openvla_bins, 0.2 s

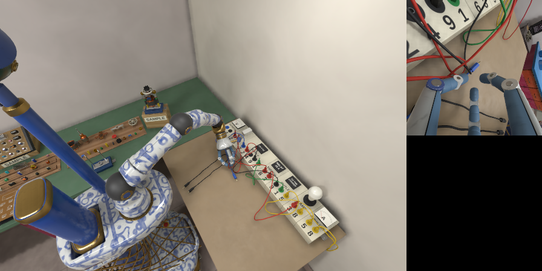R 151 154 1148, 32 95 9, -72 30 -62, 25, tips 0 -21 146, 17 10 146, -17 10 146. Base. Camera 1052, -10 -64 -76

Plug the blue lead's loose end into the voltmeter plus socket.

135 144 122 151 122 133 52 128 128 128 128 128 128 128 128 128 128 128 128
